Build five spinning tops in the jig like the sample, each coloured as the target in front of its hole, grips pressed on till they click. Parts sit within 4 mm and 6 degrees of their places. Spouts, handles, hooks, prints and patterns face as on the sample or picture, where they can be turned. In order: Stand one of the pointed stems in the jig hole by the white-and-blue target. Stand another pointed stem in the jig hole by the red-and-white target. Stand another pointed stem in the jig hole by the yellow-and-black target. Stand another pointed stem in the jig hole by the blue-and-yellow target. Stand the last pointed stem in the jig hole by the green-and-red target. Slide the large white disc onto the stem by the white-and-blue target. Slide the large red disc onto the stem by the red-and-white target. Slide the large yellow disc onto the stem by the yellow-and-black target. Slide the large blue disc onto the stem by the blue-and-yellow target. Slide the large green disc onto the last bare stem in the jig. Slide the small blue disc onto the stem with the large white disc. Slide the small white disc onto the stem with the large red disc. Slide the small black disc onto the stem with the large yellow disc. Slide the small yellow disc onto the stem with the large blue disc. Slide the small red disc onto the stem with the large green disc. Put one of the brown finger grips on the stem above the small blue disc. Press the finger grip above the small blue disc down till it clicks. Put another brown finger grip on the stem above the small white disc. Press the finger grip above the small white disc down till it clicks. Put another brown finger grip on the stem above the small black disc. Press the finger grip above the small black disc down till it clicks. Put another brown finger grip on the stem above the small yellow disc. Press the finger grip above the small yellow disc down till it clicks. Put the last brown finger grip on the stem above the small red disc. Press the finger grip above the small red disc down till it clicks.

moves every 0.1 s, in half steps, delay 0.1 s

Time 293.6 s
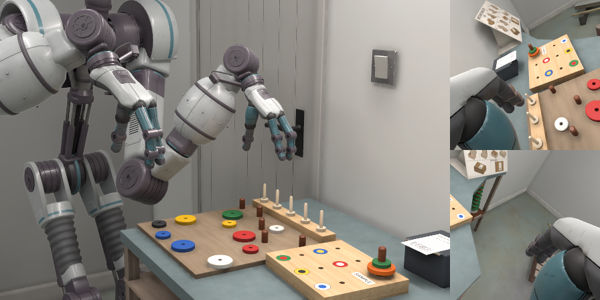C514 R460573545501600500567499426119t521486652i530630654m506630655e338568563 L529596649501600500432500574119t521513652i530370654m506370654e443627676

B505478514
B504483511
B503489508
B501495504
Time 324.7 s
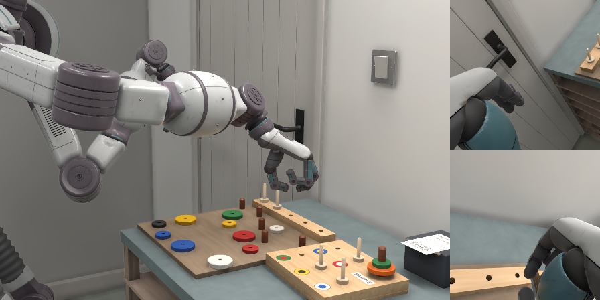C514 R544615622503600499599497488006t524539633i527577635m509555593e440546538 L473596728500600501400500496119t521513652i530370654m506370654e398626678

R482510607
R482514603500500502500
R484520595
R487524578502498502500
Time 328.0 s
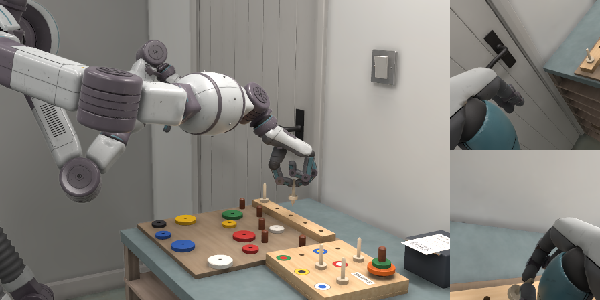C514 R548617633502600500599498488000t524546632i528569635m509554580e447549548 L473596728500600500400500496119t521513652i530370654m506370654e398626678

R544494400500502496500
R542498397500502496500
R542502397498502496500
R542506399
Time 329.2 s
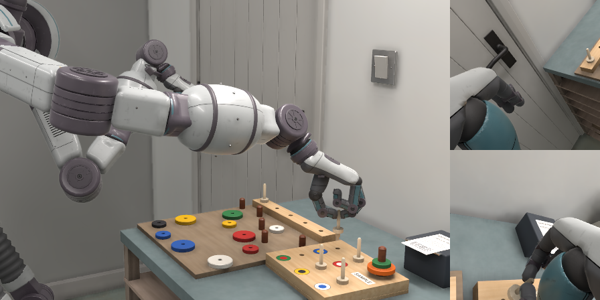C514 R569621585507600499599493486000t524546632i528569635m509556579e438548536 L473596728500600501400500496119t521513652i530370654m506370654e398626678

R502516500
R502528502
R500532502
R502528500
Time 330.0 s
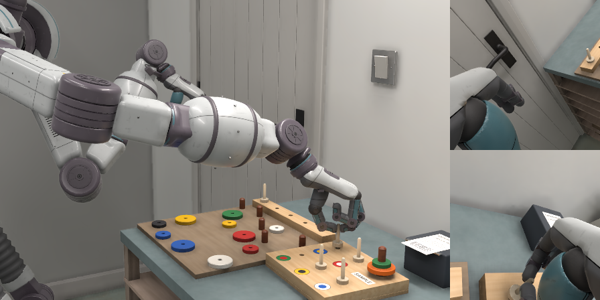C514 R569630586507600499599493486000t524546632i528569635m509556579e439552538 L473596728500600501400500496119t521513652i530370654m506370654e398626678

R500502502
Ri500501499
Rt500499500
Rt500497500i500503500
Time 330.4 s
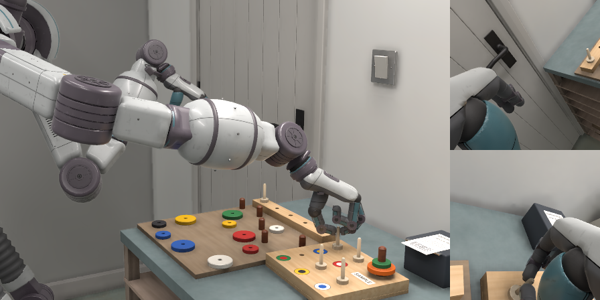C514 R569631586507600499599493486000t524544632i527571635m509556579e439552538 L473596728500600501400500496119t521513652i530370654m506370654e398626678

Rt500495500i500505500
Rm500500501
Rt500499500i499503500m500499506
R500492500t500500501m500498509
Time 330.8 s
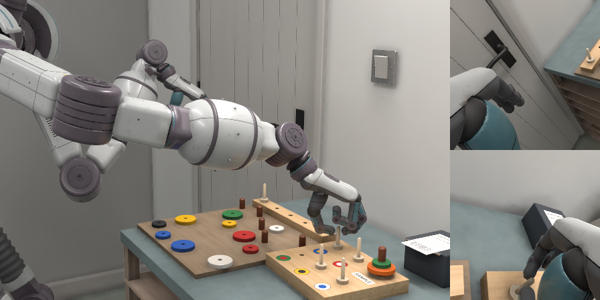C514 R569631586507600499599493486005t524540632i527575635m509556579e439552538 L473596728500600501400500496119t521513652i530370654m506370654e398626678

R500478500m500498509
R498460508m500500507
R491444522m500500505
R478446545500498500500e502472494
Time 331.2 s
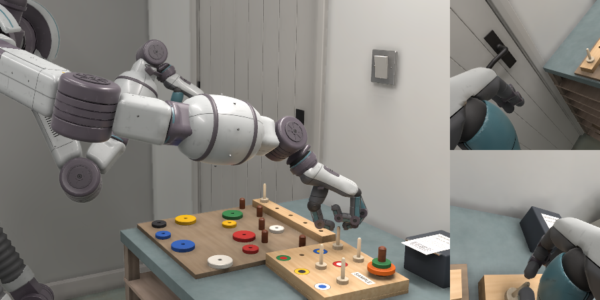C514 R569627586507600499599493486005t524540633i527576635m509554590e439550538 L473596728500600501400500496119t521513652i530370654m506370654e398626678

R467460571500496502500
R461476587500496504500
R461484593500496504500
R460488595500496502500
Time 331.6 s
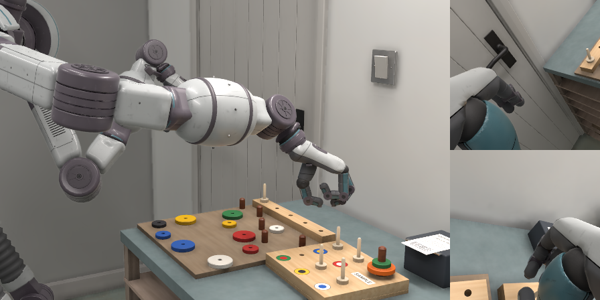C514 R562618600506600499599494488005t524540633i527576635m509554592e439546537 L473596728500600501400500496119t521513652i530370654m506370654e398626678

R458492595500494502500
R458496595500494504500
R458496595500496504500
R458498597500496504500
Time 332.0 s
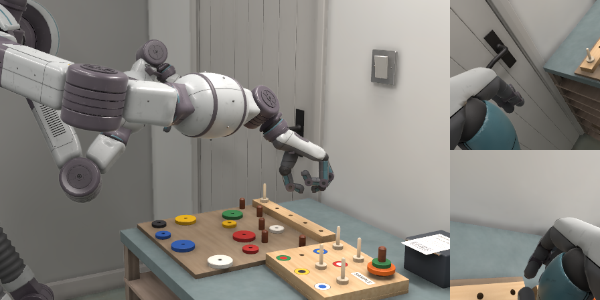C514 R553616621505600499600495492005t524540633i527576635m509554592e443547542 L473596728500600501400500496119t521513652i530370654m506370654e398626678

R458502595500496504500
R461504593502494504500e527502537
R459506593
R459506593500496502500
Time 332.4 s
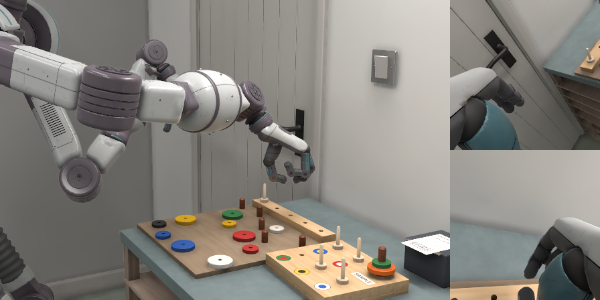C514 R544616642503600500600497495005t524540633i527576635m509554592e448548549 L473596728500600501400500496119t521513652i530370654m506370654e398627678

R458510595500494502500
R461516591500494502500
R463522583500496504500
R472524563
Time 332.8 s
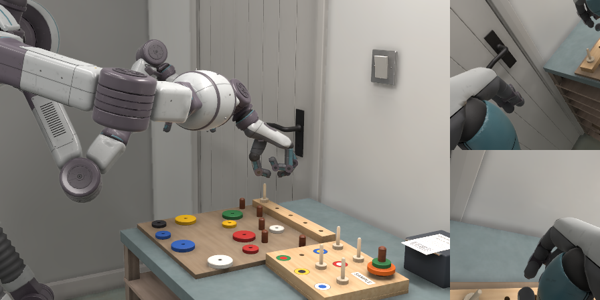C514 R535618662502600500600498499005t524540633i527576635m509554592e454551560 L473596728500600501400500496119t521513652i530370654m506370654e398627678

R483524537
R491518518500498500500
R498508506
hold
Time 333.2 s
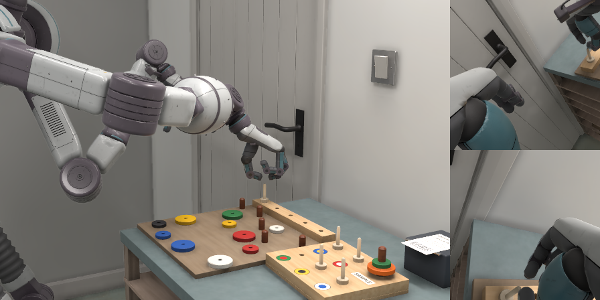C514 R530623671500600499600500500005t524540633i527576635m509554592e457554566 L473596728500600501400500496119t521513652i530370654m506370654e398627678

hold
R500508500
R500518500
R500528500
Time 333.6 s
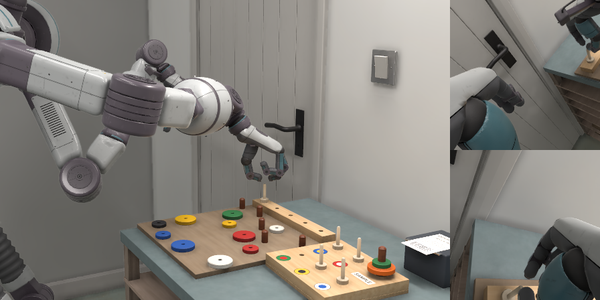C514 R530624672500600499600500500005t524540633i527576635m509554592e457554566 L473596728500600501400500496119t521513652i530370654m506370654e398627678

R500530500t500502500i500499501
R500526502t500505500i500496501
R500518502i500495500
R500508500t500504500i501494500
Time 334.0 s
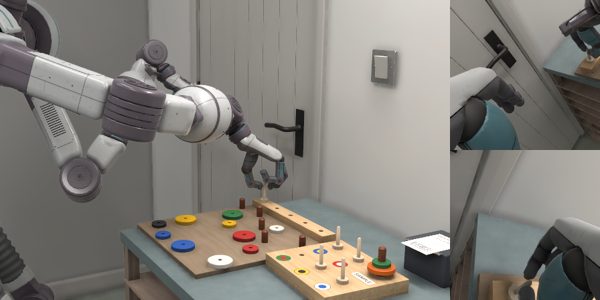C514 R530630672500600500600500500001t524543633i527574636m509554592e456557567 L473596728500600501400500496119t521513652i530370654m506370654e398627678

Rt500503500i501495500
Rt500499500i500498500
Rt500500499i500499499
Rt501503497i501497497m500500497
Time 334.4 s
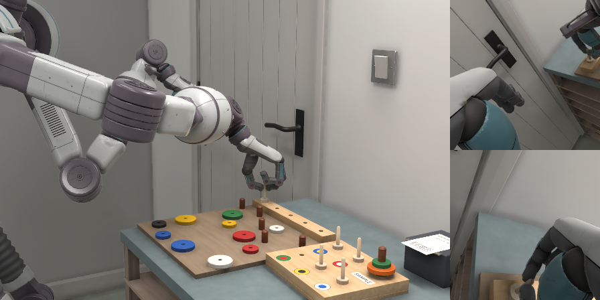C514 R530631672500600500600500500000t524544634i527570636m509554592e456558567 L473596728500600501400500496119t521513652i530370654m506370654e398627678

Rt501505497i501496497m500499496
R500498500
R500486500t501505499i501496499m500500496
R500470498m500500496
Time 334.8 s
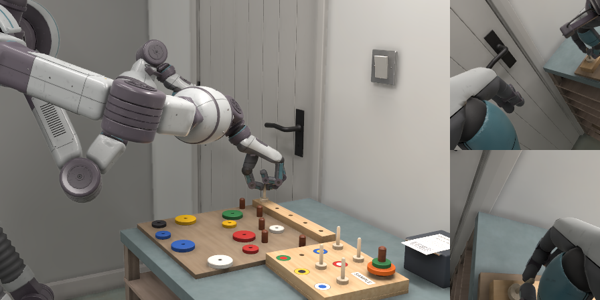C514 R530630672500600500600500500000t524545632i528569634m509553589e456558567 L473596728500600501400500496119t521513652i530370654m506370654e398627678

R503458486m500500496
R505454468500502500500i500495497m500500496
R510458438
R515466411500504498500m500500496
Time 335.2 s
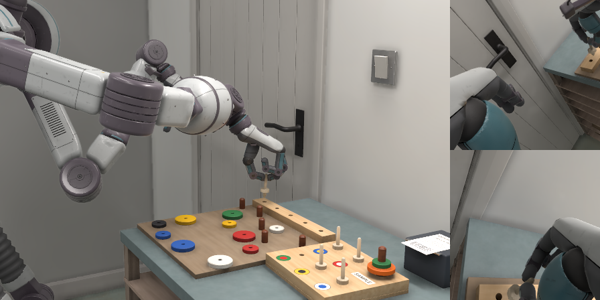C514 R531621667501600499600499499000t524546633i527569635m509554583e456553564 L473596729500600500400500496119t521513652i530370654m506370654e398627678

R516478397500506498500
R518484395i501495498m500501498
R518488395500504498500
R518490395500504498500m500502499
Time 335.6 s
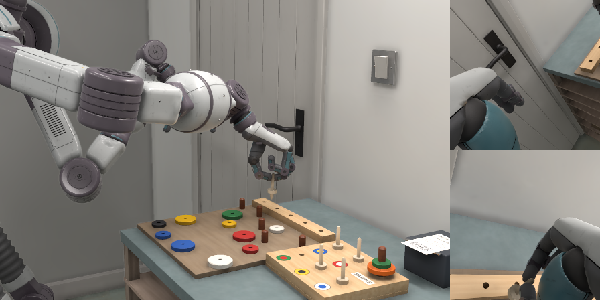C514 R535616645502600499600498496000t524546633i527569635m509554580e448549549 L473596728500600500400500496119t521513652i530370654m506370654e398627678

R518492395500506498500
R520492395500506498500
R518496395500504498500e456484448
R518500395500504498500e456484450
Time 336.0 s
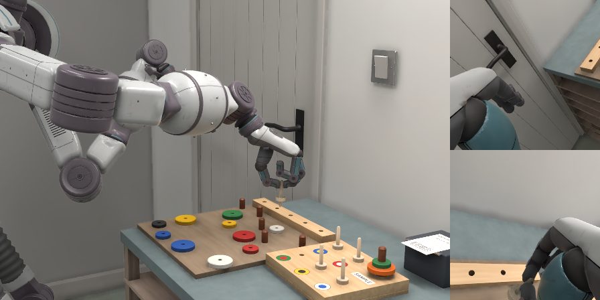C514 R539615622504600499600496492000t524546633i527569635m509556579e438547536 L473596728500600500400500496119t521513652i530370654m506370654e398627678

R518502395500504498500e458488456
R518504395500506498500
R518504395500506496500
R518512395
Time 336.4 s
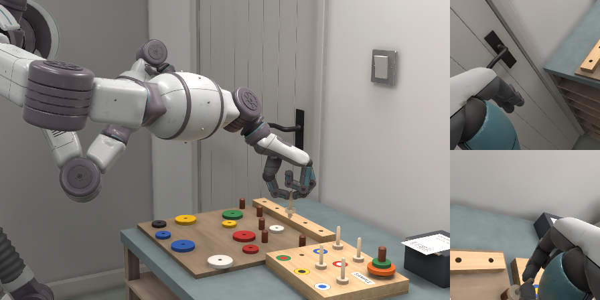C514 R543615599505600499599495489000t524546633i527569635m509556579e429544527 L473596728500600500400500496119t521513652i530370654m506370654e398626678

R516516403500504498500
R515520413500504498500
R510524440498504498500
R505522466
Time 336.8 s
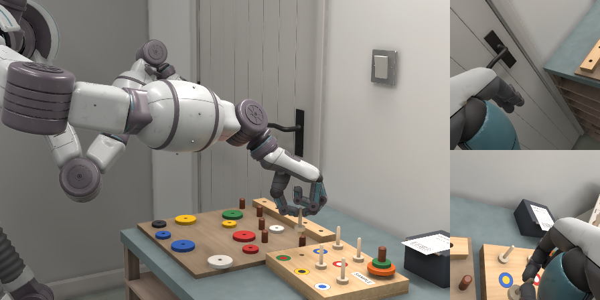C514 R546618580506600499599493487000t524546633i527569635m509556579e422544521 L473596728500600500400500496119t521513652i530370654m506370654e398626678

R502514488
R500504498500500498500
hold
R500500500
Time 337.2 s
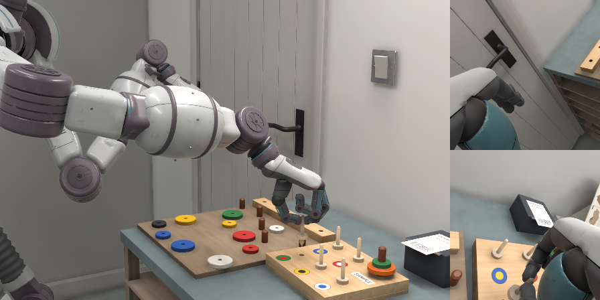C514 R547621576508600499599492486000t524546633i527569635m509556579e421545520 L473596728500600500400500496119t521513652i530370654m506370654e398626678

R500504500
R502516500
R502526502
R502530502
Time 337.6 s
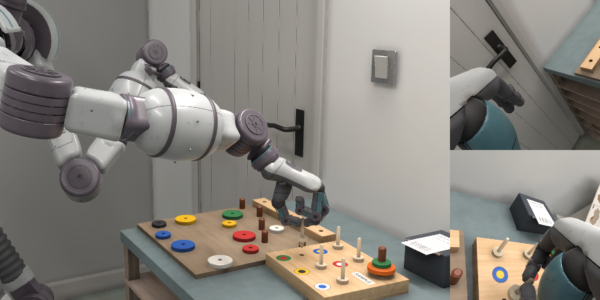C514 R547624575508600499599492486000t524546633i527569635m509556579e421546520 L473596728500600501400500496119t521513652i530370654m506370654e398626678

R500528500e506504504
R500528498
R500524498i501496498
R500516500t500501499i500499499
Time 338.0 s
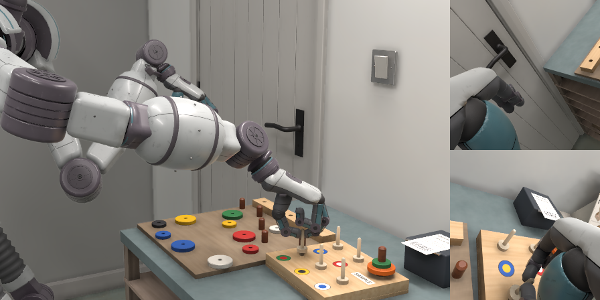C514 R547630575508600499599492486000t524546633i527569635m509556579e422548521 L473596728500600501400500496119t521513652i530370654m506370654e398627678

Rt500499500i500501500
hold
Rt500499500i500501500
Rt500499500
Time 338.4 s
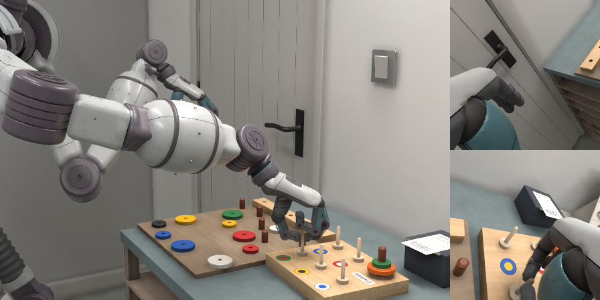C514 R547631576508600499599492486000t524545633i527571636m509556579e422548522 L473596728500600501400500496119t521513652i530370654m506370654e398627678

R500502500t500497500i499503500
Rt500494500i499506499m500499504
Rt500496500i499505500m500500507
Rm500500507
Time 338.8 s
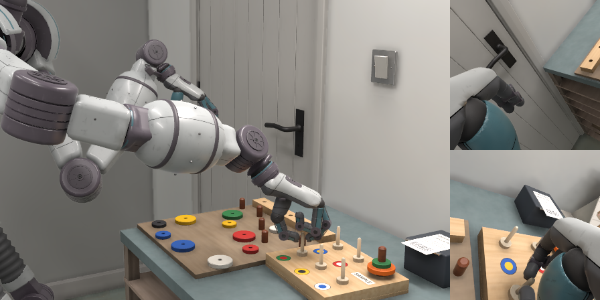C514 R547631576508600499599492486004t524541633i527575635m509555581e422549522 L473596728500600501400500496119t521513652i530370654m506370654e398627678

R500492500t500499500i500502500m500500507
R500480500t500495500i499505500m500499506
R490464500t500492501i499508500m500499505
R474452499500500502500t500491502i499508500
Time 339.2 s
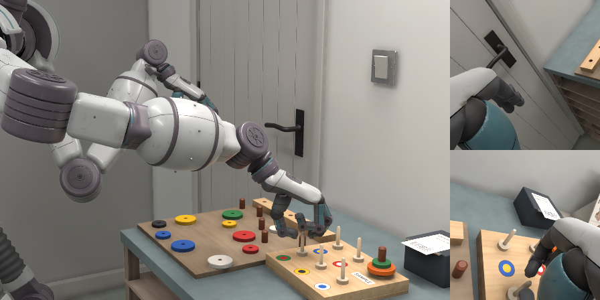C514 R547629576508600499599492486010t524537633i526580635m509554590e422548521 L473596728500600501400500496119t521513652i530370654m506370654e398627678

R450460496500500504500t500494500m500500502
R422486495502500504500
R404510492502500506500
R402520492502500506500
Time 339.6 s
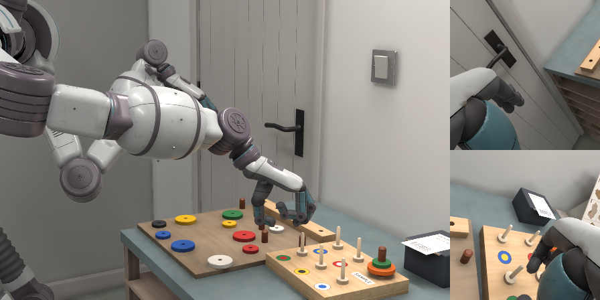C514 R534623575506600499599494485020t524530633i525586635m509554593e414544515 L473597728500600500400500496119t521513652i530370654m506370654e398627678

R404524492502500506500e439488466
R404532494502500506500
R412534495500500506500
R420540495500500506500
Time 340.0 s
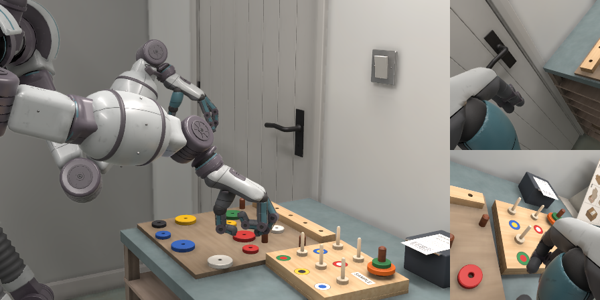C514 R513628573503600500599497485021t524530633i525586635m509554593e400543508 L473596728500600500400500496119t521513652i530370654m506370654e398627678

R440538496
R462532497
R482522499
R496510500502500502500
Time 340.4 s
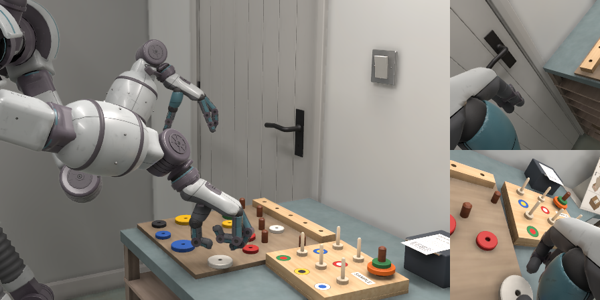C514 R501636573501600500599499485021t524530633i525586635m509554593e393543505 L473596728500600500400500496119t521513652i530370654m506370654e398627678

R500502500
hold
hold
R500512498
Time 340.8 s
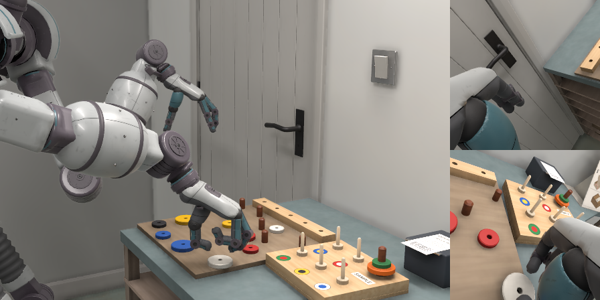C514 R501636573500600500599500485021t524530633i525586635m509554593e392543504 L473596728500600501400500496119t521513652i530370654m506370654e398627678

R500526498
R500528500
R500522502
hold
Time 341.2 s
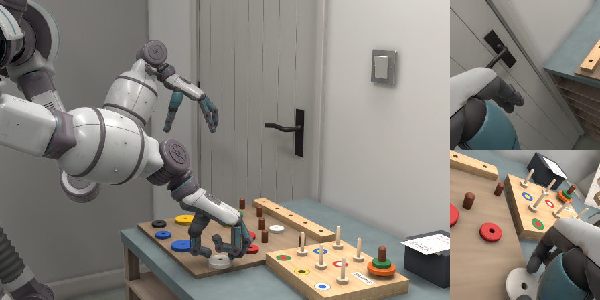C514 R501641572500600500599500485021t524530633i525586635m509554593e393545505 L473596728500600501400500496119t521513652i530370654m506370654e398627678

R498506500
hold
hold
R500498500t500498500i499503501
R500490500498502502500t500494500i499508501
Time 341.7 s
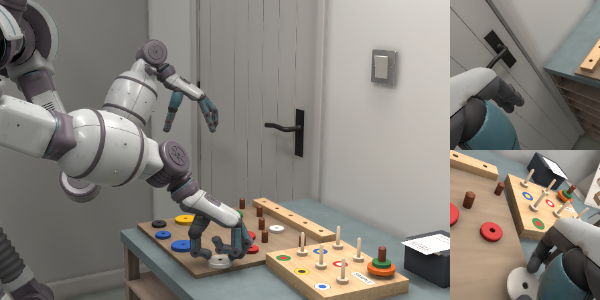C514 R501641572501600501599499485021t524530633i525586634m509554593e393545505 L473596728500600500400500496119t521513652i530370654m506370654e398627678

R500490500t500493503i498511504
R500494500500500500500i499506503
R500502500i500501502
R500508500i500498500
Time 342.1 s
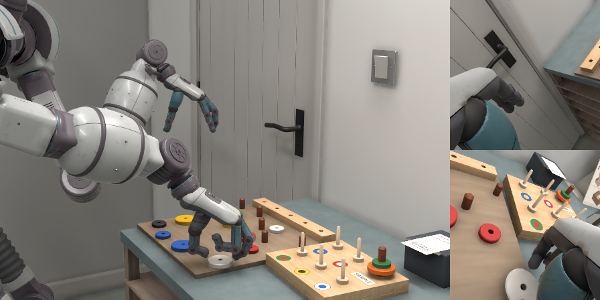C514 R501640572500600500599500484032t524523635i524596638m509554593e393545505 L473596728500600501400500496119t521513652i530370654m506370654e398627678

R500512500
R500510500t500502497i500498497
Rt500505497i501495497
R500502500500498500500i501495498
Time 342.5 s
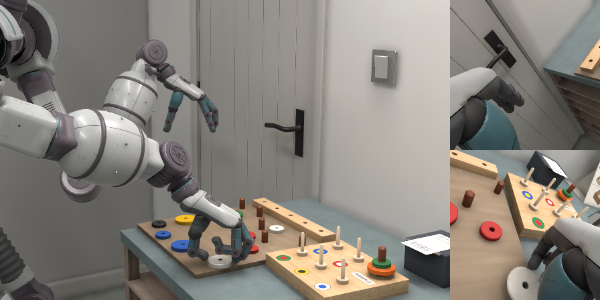C514 R501642572500600500599500485031t524523635i524594637m509554593e394545505 L473596728500600501400500496119t521513652i530370654m506370654e398627678

Rt500501501i500498500
Rt500508500i501491498m500500497
Rt501515497i502484495m500499496
Rt502518495i503483494m500499496
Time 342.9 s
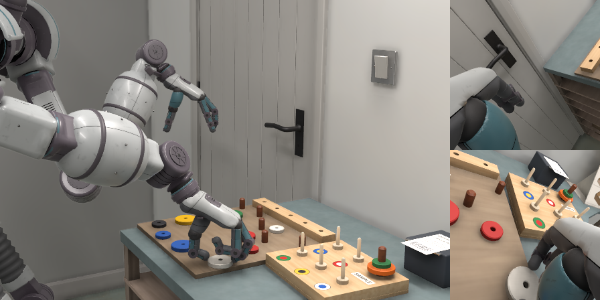C514 R501642572500600500599500486029t524524635i524592636m509554592e393545505 L473596728500600501400500496119t521513652i530370654m506370654e398627678

R502498500m500500496
R504486498m500500496
R512470492m500500496e502484498
R537456481m500500496
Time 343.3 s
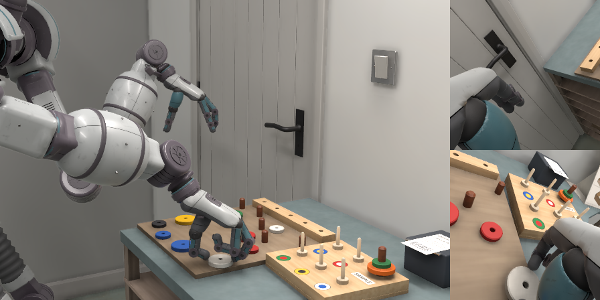C514 R502641572500600500599500486029t524524635i525592636m509554587e393545505 L473596728500600501400500496119t521513652i530370654m506370654e398627678

R563448468
R580450459m500500496
R588454455
R592458453
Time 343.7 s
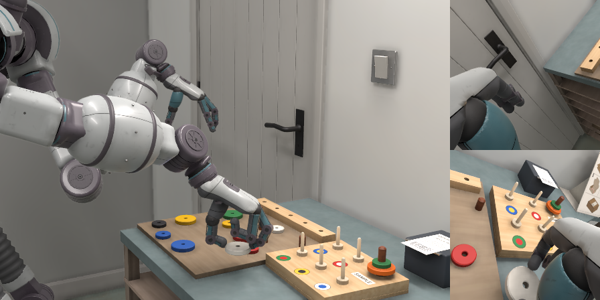C514 R514630566500600500599500486029t524524635i525592636m509554582e397542506 L473596728500600501400500496119t521513652i530370654m506370654e399627678

R594460451m500501498
R594462449e549490524
R594466451
R596470452
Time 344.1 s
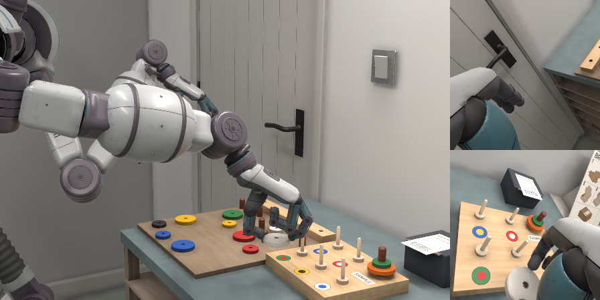C514 R534622555499600501599501486029t524524635i525592636m509555579e406541510 L473596728500600501400500496119t521513652i530370654m506370654e399627678

R596478452
R594482451
R584490455
R559504468
